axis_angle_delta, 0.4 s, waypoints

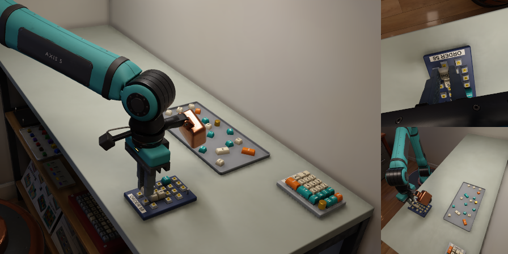R 454 -488 60, 0 0 -100, -10 100 0, 17. Camera 138 -1164 658, 45 73 -51, 87 -48 8

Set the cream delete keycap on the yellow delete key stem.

position: 0.0 -0.1 -1.4; gripper: 0.0
